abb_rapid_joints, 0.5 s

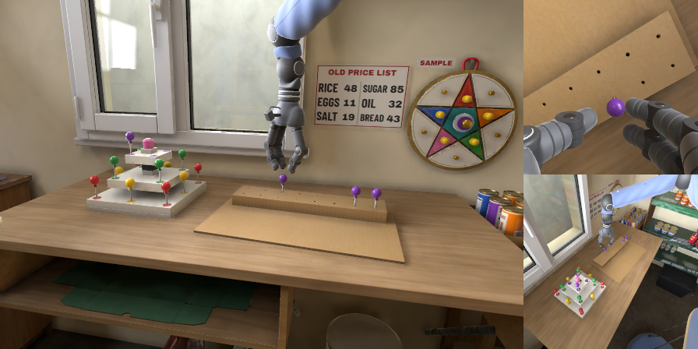R joints 111 44 -127 91 -68 15 85, 826 -396 973, -1 1 -100, 64 77 0, 28, tips 0 -26 176, 15 24 178, -15 24 178. Torso joints 740. Base. Camera -104 -498 1196, 95 18 -26, 19 -98 2
MoveAbsJ [111.4,43.9,-127.1,91.3,-67.6,15.4,84.8], vmax, fine, tool0;
g_MoveTo 27.7;
Set_thumb [0.0,-26.0,176.3];
Set_index [15.2,24.2,178.2];
Set_middle [-15.2,24.1,178.4];
Set_torso [740.5];
Set_base [0.0,0.0,0.0];

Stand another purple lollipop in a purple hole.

MoveAbsJ [109.4,43.6,-126.9,90.7,-66.4,14.1,84.9], vmax, fine, tool0;
g_MoveTo 27.6;
Set_thumb [0.0,-26.5,176.3];
Set_index [15.2,24.2,178.1];
Set_middle [-15.2,24.2,178.3];
Set_base [0.0,0.1,0.0];
